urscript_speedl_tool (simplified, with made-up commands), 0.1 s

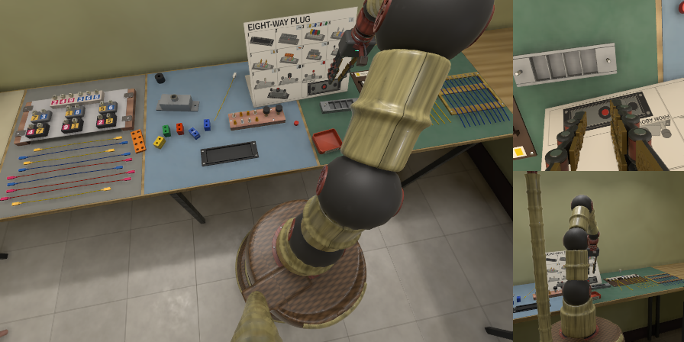R 299 616 676, -7 98 16, -100 -7 -5, 28. Base. Camera 737, 0 91 42, 100 0 0

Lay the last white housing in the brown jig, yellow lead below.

speedl(in_tool([0.040, 0.240, 0.019, 0.06, -0.01, 0.14]), a=5)
rq_move(200)
set_base([0.000, 0.000, 0.00])
